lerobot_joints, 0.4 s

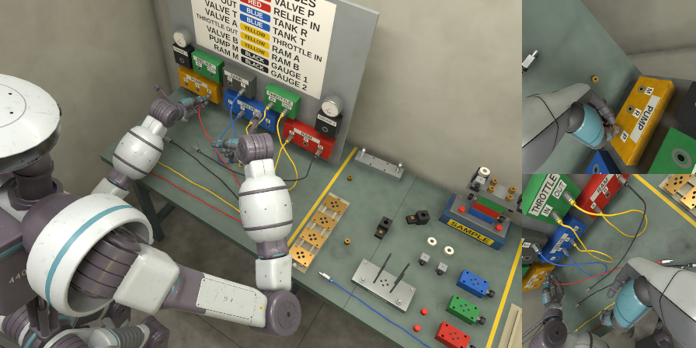R joints 46 38 -24 123 69 -88 122, 593 -68 1024, -5 93 -36, 40 -30 -86, 16, tips 22 33 153, 23 83 155, 9 54 93. L joints 34 0 -2 103 -5 -66 156, 831 214 902, 97 -22 -10, 0 -41 91, 0, tips 23 -51 151, 34 -75 154, 9 -64 152. Torso joints 500. Base. Camera -68 -651 2067, 50 32 -80, 56 -83 2
{"right_j1.pos": 46.2, "right_j2.pos": 38.4, "right_j3.pos": -23.7, "right_j4.pos": 123.2, "right_j5.pos": 68.9, "right_j6.pos": -88.4, "right_j7.pos": 122.0, "right_grip.pos": 13, "right_thumb_x.pos": 21.5, "right_thumb_y.pos": 32.5, "right_thumb_z.pos": 152.7, "right_index_x.pos": 22.9, "right_index_y.pos": 83.3, "right_index_z.pos": 154.8, "right_middle_x.pos": 8.9, "right_middle_y.pos": 53.9, "right_middle_z.pos": 93.1, "left_j1.pos": 34.3, "left_j2.pos": 0.4, "left_j3.pos": -2.1, "left_j4.pos": 103.1, "left_j5.pos": -5.4, "left_j6.pos": -66.4, "left_j7.pos": 156.3, "left_grip.pos": 0, "left_thumb_x.pos": 22.5, "left_thumb_y.pos": -51.4, "left_thumb_z.pos": 151.2, "left_index_x.pos": 33.6, "left_index_y.pos": -75.3, "left_index_z.pos": 154.0, "left_middle_x.pos": 8.7, "left_middle_y.pos": -63.5, "left_middle_z.pos": 152.4, "t1.pos": 500.2, "forward.pos": 0.0, "left.pos": 0.0, "turn_left.pos": 0.0}

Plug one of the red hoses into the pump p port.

{"right_j1.pos": 46.3, "right_j2.pos": 38.3, "right_j3.pos": -23.8, "right_j4.pos": 123.0, "right_j5.pos": 68.9, "right_j6.pos": -88.4, "right_j7.pos": 121.9, "right_grip.pos": 13, "right_thumb_x.pos": 21.6, "right_thumb_y.pos": 32.6, "right_thumb_z.pos": 152.7, "right_index_x.pos": 22.8, "right_index_y.pos": 83.3, "right_index_z.pos": 154.9, "right_middle_x.pos": 8.9, "right_middle_y.pos": 54.0, "right_middle_z.pos": 93.3, "left_j1.pos": 34.9, "left_j2.pos": 0.4, "left_j3.pos": -2.6, "left_j4.pos": 101.9, "left_j5.pos": -6.9, "left_j6.pos": -65.7, "left_j7.pos": 156.1, "left_grip.pos": 0, "left_thumb_x.pos": 23.7, "left_thumb_y.pos": -68.6, "left_thumb_z.pos": 144.1, "left_index_x.pos": 31.5, "left_index_y.pos": -64.8, "left_index_z.pos": 150.5, "left_middle_x.pos": 7.6, "left_middle_y.pos": -57.7, "left_middle_z.pos": 149.4, "t1.pos": 500.3, "forward.pos": 0.1, "left.pos": 0.0, "turn_left.pos": 0.0}
